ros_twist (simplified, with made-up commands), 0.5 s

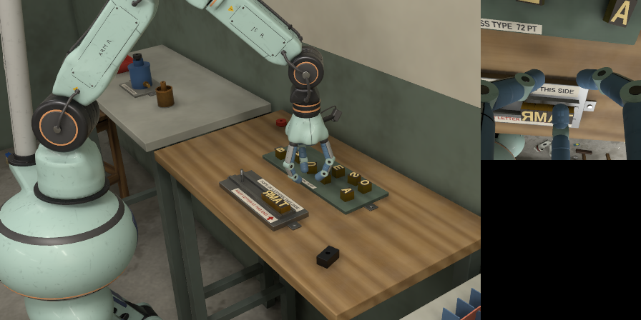R 406 -274 80, -1 0 -100, -42 -91 0, 36, tips 0 -26 147, 22 13 147, -23 13 146. Base. Camera -289 -1203 756, 43 76 -48, 85 -53 -8

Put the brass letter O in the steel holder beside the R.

twist: {linear: {x: 0.202, y: -0.097, z: -0.006}, angular: {x: 0.00, y: 0.00, z: -1.06}}
gripper: {position: 0.036}
thumb: {thumb_x: 0.000, thumb_y: 0.000, thumb_z: 0.000}
index: {index_x: 0.000, index_y: 0.000, index_z: 0.000}
middle: {middle_x: 0.000, middle_y: 0.000, middle_z: 0.000}
cmd_vel: {linear: {x: 0.000, y: 0.000}, angular: {z: 0.000}}
